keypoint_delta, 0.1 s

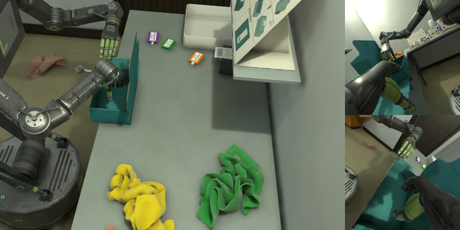R -186 1135 1157, 0 100 -2, 13 2 99, 63, tips 14 8 124, 21 85 125, 4 86 125, -13 86 121, -27 88 109. L -254 1169 1414, -17 83 -53, -8 52 85, 96, tips 15 11 123, 21 -104 124, 4 -106 125, -13 -106 122, -28 -102 103. Base. Camera 2028, 3 74 68, 100 -4 0

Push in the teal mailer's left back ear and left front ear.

R501545500500500504498500495t500499500i500500500m500500500l499499500 L499495492502491493534528527t500486501i500515502m500512500r500511500l500509505
